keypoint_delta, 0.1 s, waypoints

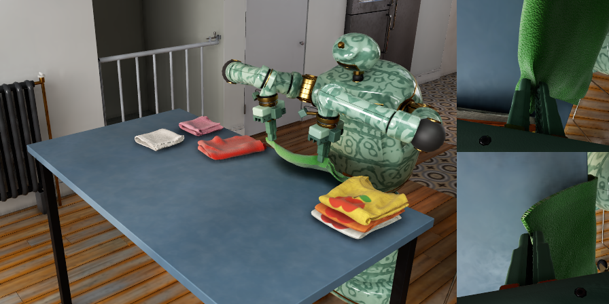R 155 644 1622, 14 99 -2, 76 -10 64, 3. L 301 643 1446, -1 99 14, 77 -8 63, 8. Base. Camera 1553, 0 40 92, 100 0 0

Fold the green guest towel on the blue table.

R467517472508500508501500502 L462517468511496510518499516 B500501500
